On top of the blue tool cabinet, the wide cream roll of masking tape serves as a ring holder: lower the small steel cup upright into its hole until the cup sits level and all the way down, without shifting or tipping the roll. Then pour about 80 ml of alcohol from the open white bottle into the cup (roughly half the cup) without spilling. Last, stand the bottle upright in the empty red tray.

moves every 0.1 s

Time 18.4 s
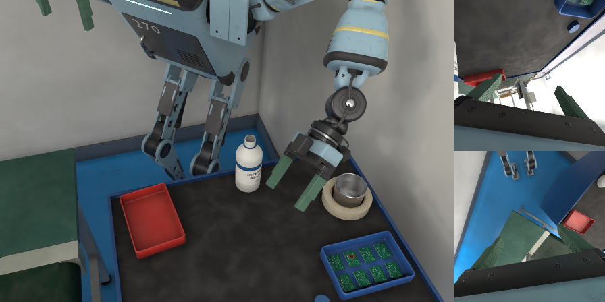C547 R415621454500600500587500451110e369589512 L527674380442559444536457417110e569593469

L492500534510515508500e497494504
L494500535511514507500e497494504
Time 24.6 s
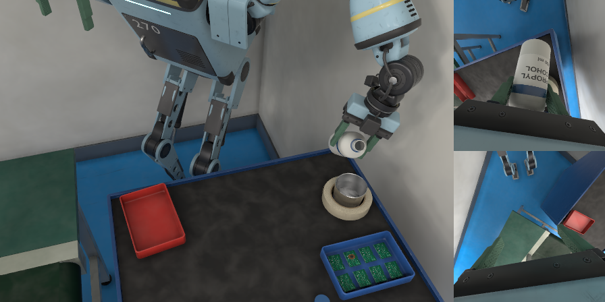C547 R415621454500600500587500451110e369589512 L569684420467594497591531473059e554580469

L500507509518500501500e501513480
L500509509519500500500e498516475
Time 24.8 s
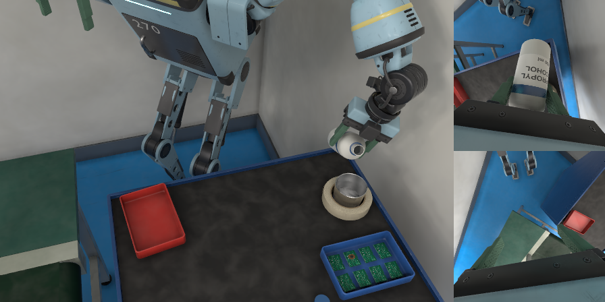C547 R415621454500600500587500451110e369589512 L569686422467594510591535477059e554583465

L500509507519500500500
L499508507520500500500
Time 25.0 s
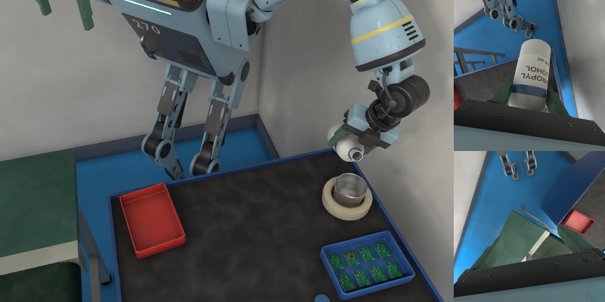C547 R415621454500600500587500451110e369589512 L569688423467591524591538483059e553586459

L499509506520500500500
L500508506519500500500
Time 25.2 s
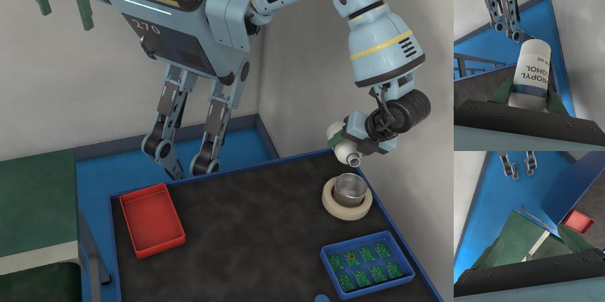C547 R415621454500600500587500451110e369589512 L569690424467587537591540488059e551591453

L500505505516500500500
L500501503513500500500
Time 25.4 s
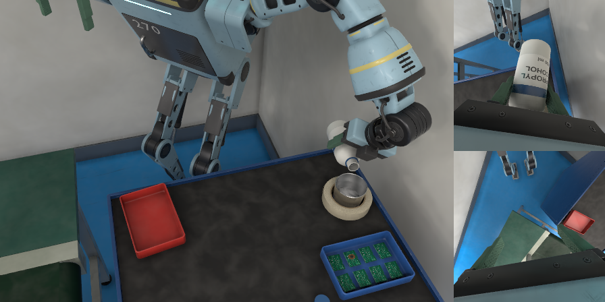C547 R415621454500600500587500451110e369589512 L569691425467582547591541493059e551596448

L500498502510500500500
L499496501508499500500
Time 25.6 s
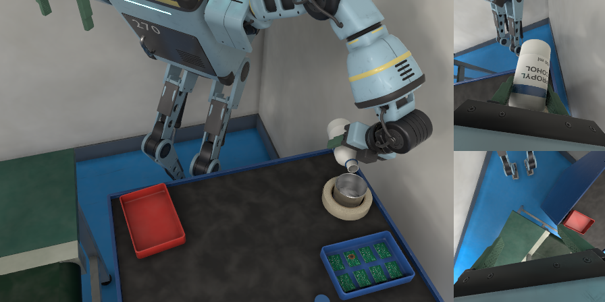C547 R415621454500600500587500451110e369589512 L569690426467578552591541496059e550599445

L499496501507500500500
L500496501506500501500
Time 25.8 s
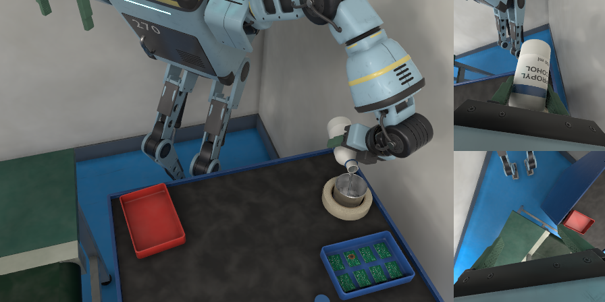C547 R415621454500600500587500451110e369589512 L569689426467576556591542498059e550600444

L500496501506500501500
L500496500505500500500
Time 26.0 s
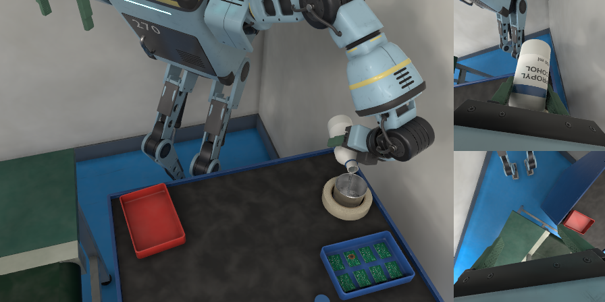C547 R415621454500600500587500451110e369589512 L569689426466573559591542500059e550602443

L500496500505500500500
L500497500504500500500
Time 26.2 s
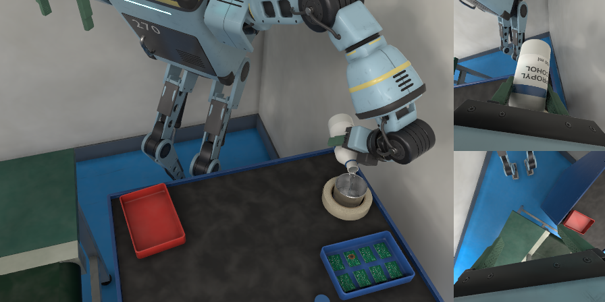C547 R415621454500600500587500451110e369589512 L569688426466571562591542502059e549603442

L500498500
hold
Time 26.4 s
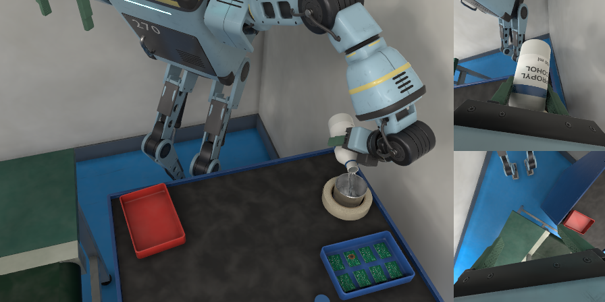C547 R415621454500600500587500451110e369589512 L569688426466571562591542502059e549604441

hold
hold
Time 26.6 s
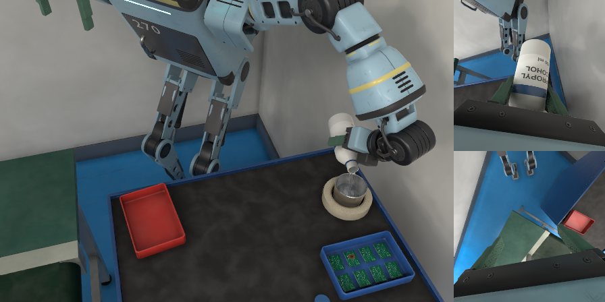C547 R415621454500600500587500451110e369589512 L569688426466571562591542502059e549604441

hold
L499500501501500500500
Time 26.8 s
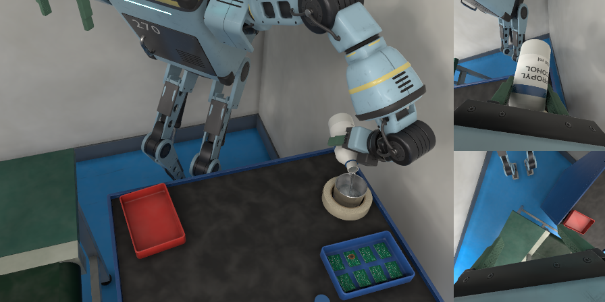C547 R415621454500600500587500451110e369589512 L569688426466571562591542502059e549604442

hold
L500499501
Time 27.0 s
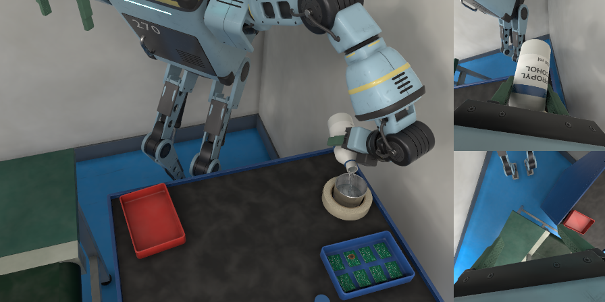C547 R415621454500600500587500451110e369589512 L569688426466570563591542502059e549604441

L500500500499500500500
L500504500494500500500
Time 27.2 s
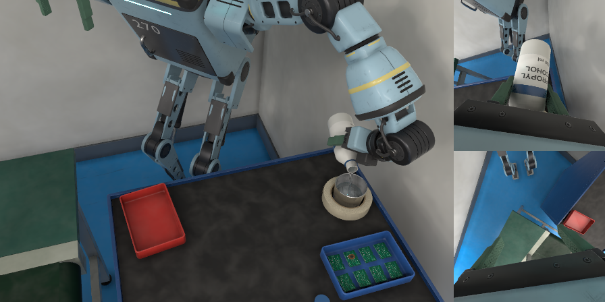C547 R415621454500600500587500451110e369589512 L569688426466571562591542501059e549603442

L500507499488500500500
L500507498484500500500
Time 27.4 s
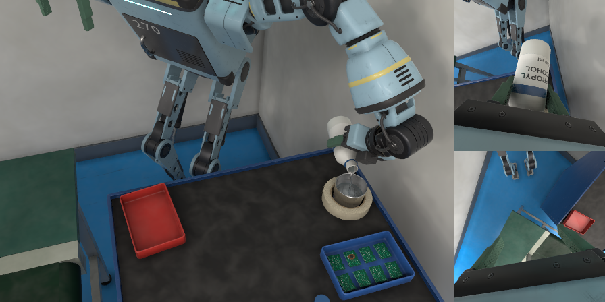C547 R415621454500600500587500451110e369589512 L569690426466577554591542497059e550601444

L501504497481500500500
L501498496481500500500
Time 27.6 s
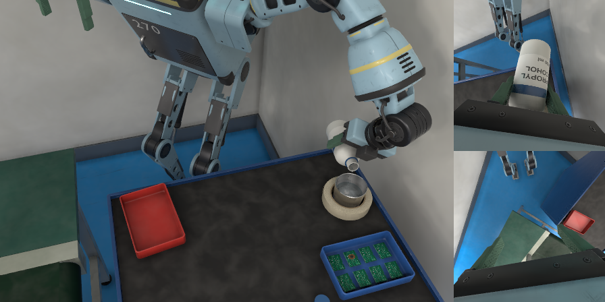C547 R415621454500600500587500451110e369589512 L569691425466584542591541491059e551596448

L501492495481500500500
L500490494481500500500
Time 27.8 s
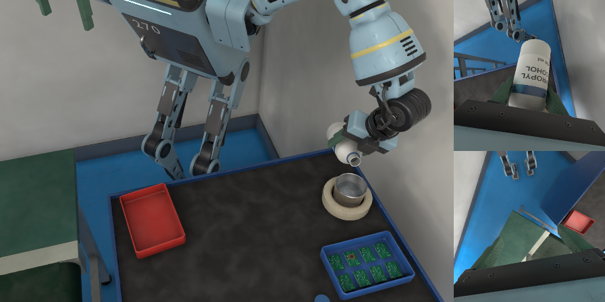C547 R415621454500600500587500451110e369589512 L569689424466589529591539485059e552591454

L499489493481501500500e509479532
L494487491482502500500e513481536
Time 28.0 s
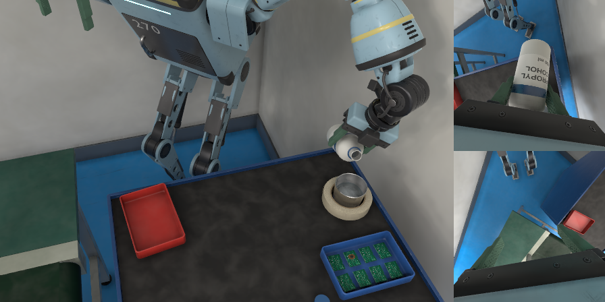C547 R415621454500600500587500451110e369589512 L568687422466593517591537479059e554586460

L486483489483504500500e513484538
L474480486485508501500e512488536
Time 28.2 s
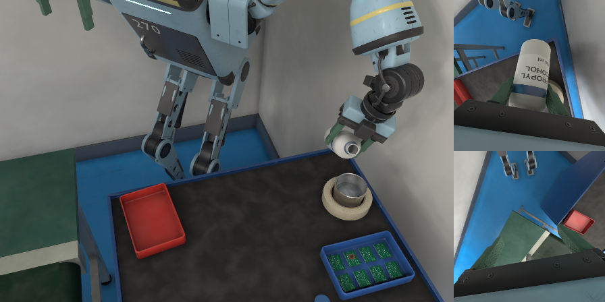C547 R415621454500600500587500451110e369589512 L564683420467594506590533471059e557583469

L463478482485511501500e514494533
L457479479486512502500e518501528
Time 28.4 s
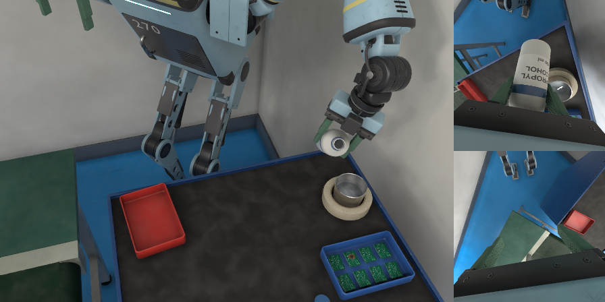C547 R415621454500600500587500451110e369589512 L555678415467594499586530460059e559581476

L455482477486513503500e522509519
L455487475486513504500e519513507
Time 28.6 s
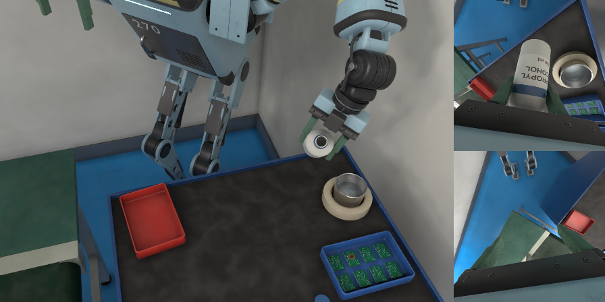C547 R415621455500600500587500451110e369589512 L546674410464593492581527448059e564583480

L454491473486513504500e511512496
L452495472487513505500e506512487
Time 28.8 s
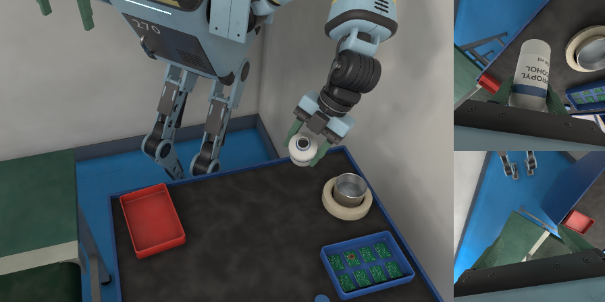C547 R415621454500600500587500451110e369589512 L536673404460591487575523438059e566585479

L450497471487513505500e504514480
L450500472488513506500
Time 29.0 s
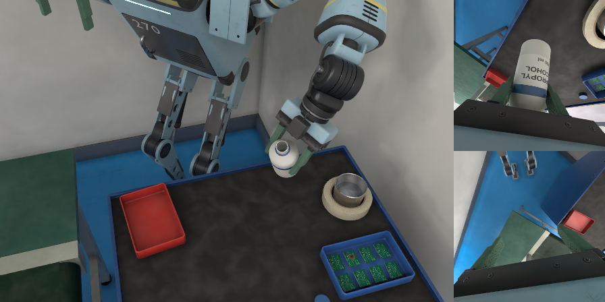C547 R415621454500600500587500451110e369589512 L525672398456588482567520429059e567588475

L449501474488514507500
L447501477488514507500
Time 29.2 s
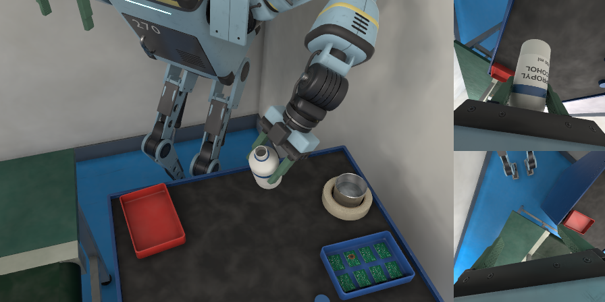C547 R415621454500600500587500451110e369589512 L514673393449584480559516421059e568592470

L445500480489514507500
L445500484490513508500
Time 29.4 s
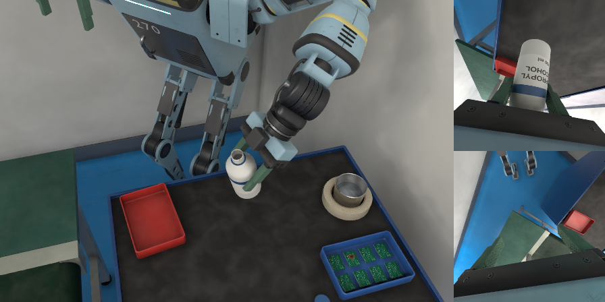C547 R415621454500600500587500451110e369589512 L502672389443579478550512414059e567596464

L444501487491513508500
L443501491492514508500
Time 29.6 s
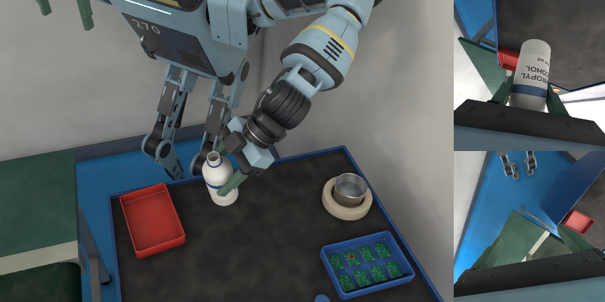C547 R415621454500600500587500451110e369589512 L490672386437575479540509409059e566600457

L442501494492514508500
L442501496493514508500
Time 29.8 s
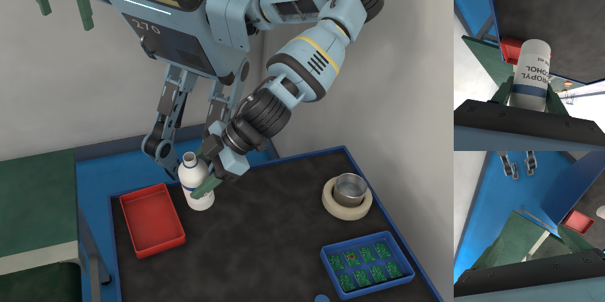C547 R415621454500600500587500451110e369589512 L477672385430570482530505405059e563604451

L442502498494514508500
L446505499496513507500
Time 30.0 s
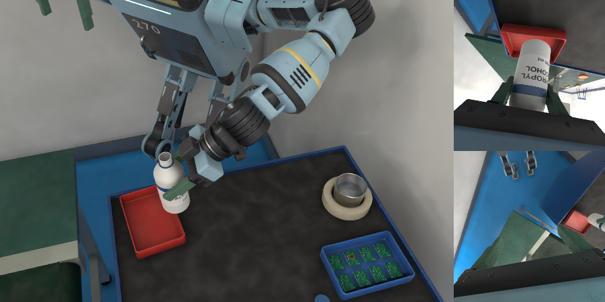C547 R415621454500600500587500451110e369589512 L465672384425565486520502402059e558608444

L451509499497512506500
L467514500498508504500
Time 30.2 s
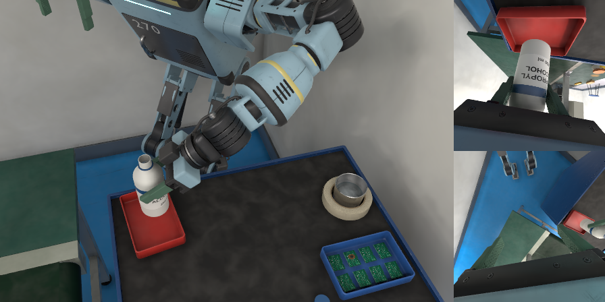C547 R415621454500600500587500451110e369589512 L455674384422562491512501401059e552612439

L483518500
L494513500
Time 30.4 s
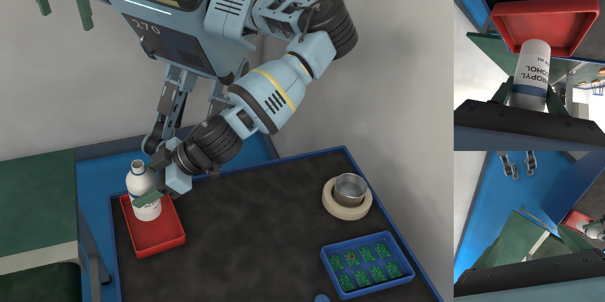C547 R415621454500600500587500451110e369589512 L453678384422562492510500401059e549615436

hold
hold
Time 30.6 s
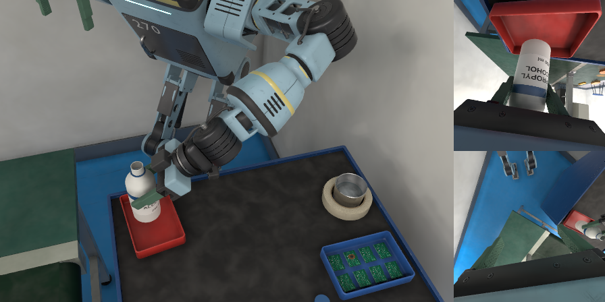C547 R415621454500600500587500451110e369589512 L453678384421561492511500401059e549615435

hold
L501500501500501500500
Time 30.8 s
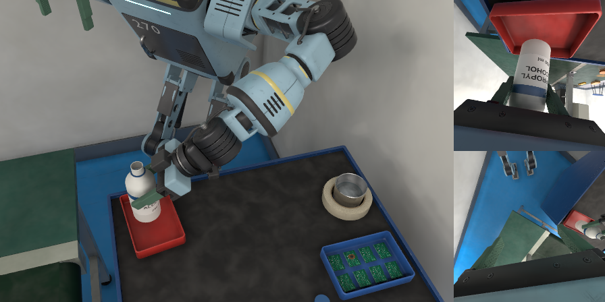C547 R415621454500600500587500451110e369589512 L453679384422561492510501401059e549615435

L502500501500500500500
L508498501500497499500
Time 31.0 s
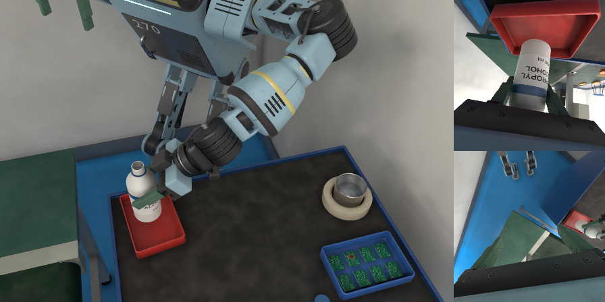C547 R415621454500600500587500451110e369589512 L453679384422562492511500401059e549615435

L516496503500494499500e515494511
L530493507501490498500e524488520
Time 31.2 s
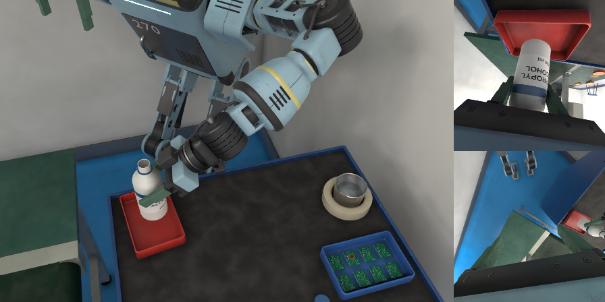C547 R415621454500600500587500451110e369589512 L458678385423562487516500401059e552614438

L542493510502487496500
L549494512503485495500
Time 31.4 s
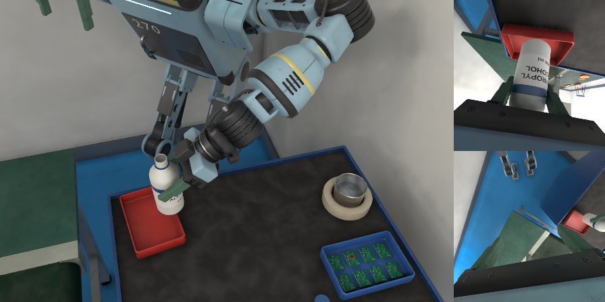C547 R415621454500600500587500451110e369589512 L467676387426565481526501404059e558610443

L553498514505484495500
L554500514506485494500
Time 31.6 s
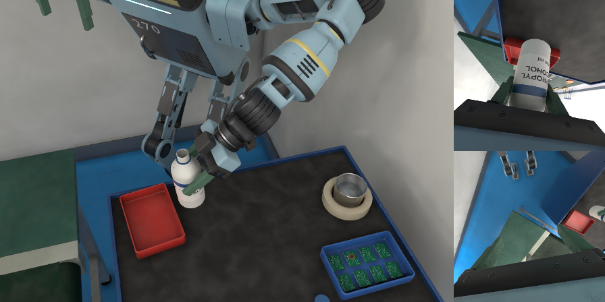C547 R415621454500600500587500451110e369589512 L479676391431568475538504408059e563605451

L554501514507486493500
L554500515508486493500
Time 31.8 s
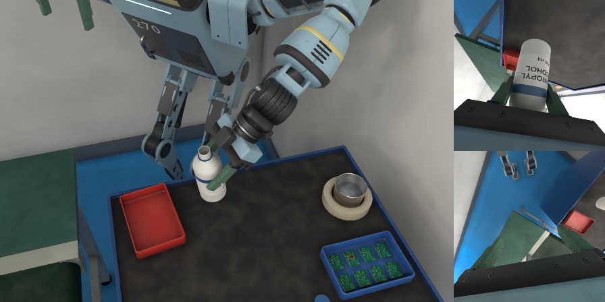C547 R415621454500600500587500451110e369589512 L490676394437573472547507412059e566599459

L555501516509486493500
L554501516510487493500
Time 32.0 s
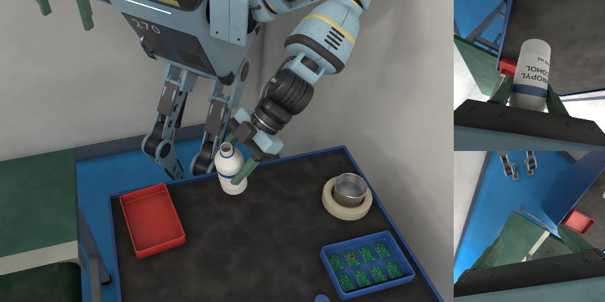C547 R415621454500600500587500451110e369589512 L501677397443577471556511418059e567594466

L554501516511487493500
L554500516512487493500
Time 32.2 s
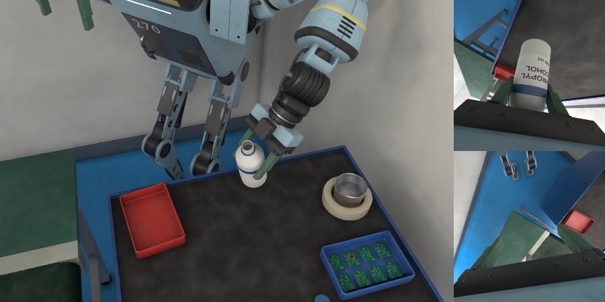C547 R415621454500600500587500451110e369589512 L513677401450582473564514425059e567590472

L554500517513488494500e498486522
L553501517513488494500e498490518
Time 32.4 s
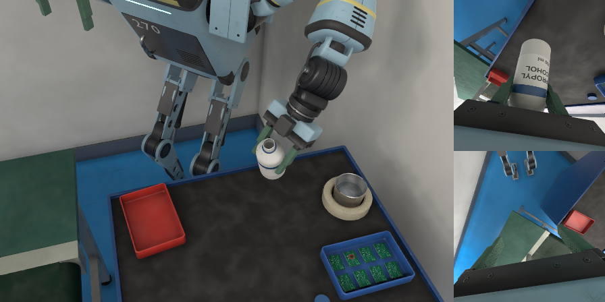C547 R415621454500600500587500451110e369589512 L524677404455586477571519432059e567587477

L553502517513488495500
L551502517514488495500
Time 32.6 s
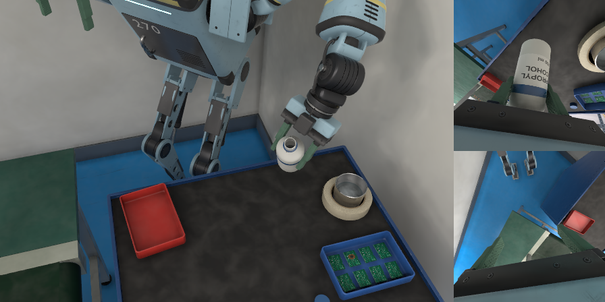C547 R415621454500600500587500451110e369589512 L535678408460590481577523441059e567585481

L549503516515489496500
L549505516515489496500
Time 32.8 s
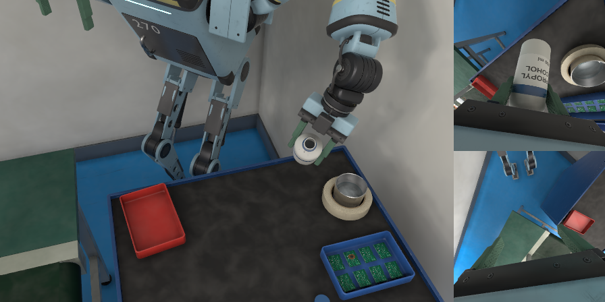C547 R415621454500600500587500451110e369589512 L545679412463592488582527450059e566584482

L548507516515489497500
L546509517515489497500
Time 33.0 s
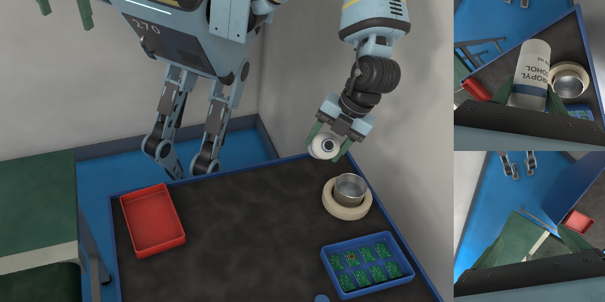C547 R415621454500600500587500451110e369589512 L555681415465594496587530460059e566584481

L543511516516490498500
L536512515516492498500
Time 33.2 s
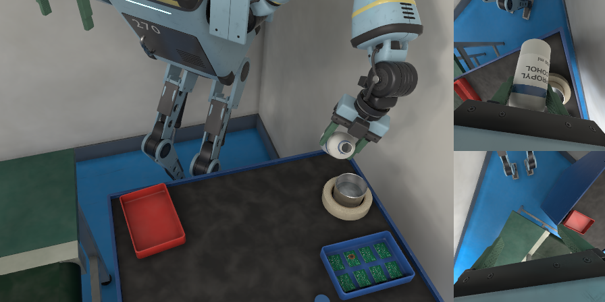C547 R415621454500600500587500451110e369589512 L564683419466594504589533470059e566586478

L527513513517494499500
L515511510517496499500
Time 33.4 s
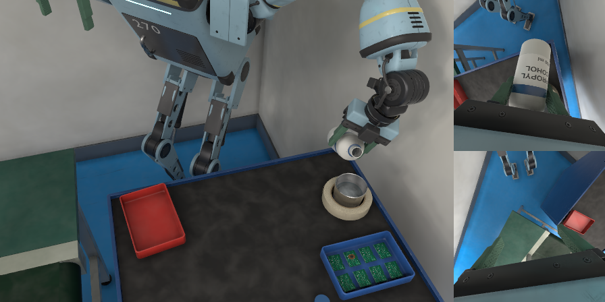C547 R415621454500600500587500451110e369589512 L568686421467593512590535476059e566588473

L505508507516498499500e499513478
L500505505512500500500
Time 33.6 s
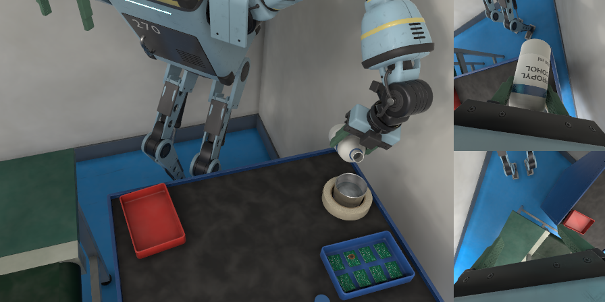C547 R415621454500600500587500451110e369589512 L569688423467591525591538483059e566591468

L500504504508500500500
L500502502505500500500
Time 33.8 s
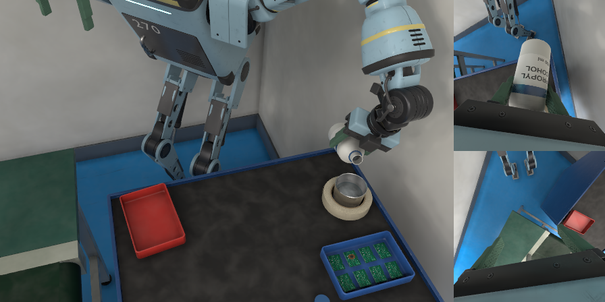C547 R415621454500600500587500451110e369589512 L569689423467590529591539485059e566593466

hold
hold
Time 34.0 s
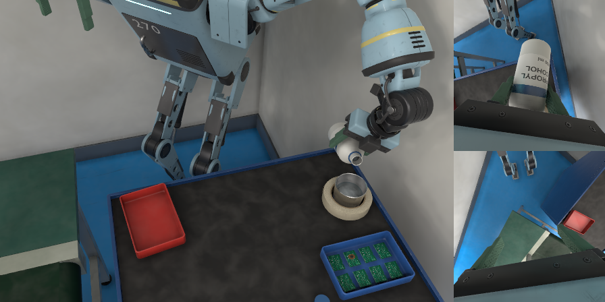C547 R415621454500600500587500451110e369589512 L569689423467589530591539485059e566593465

hold
L499501502502500500500
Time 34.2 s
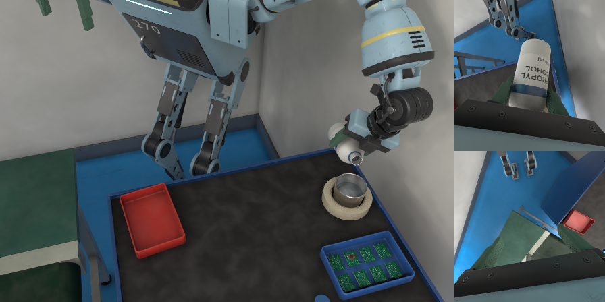C547 R415621454500600500587500451110e369589512 L569689424467589530591539485059e566593465

L499503503506500500500
L499505504510500500500
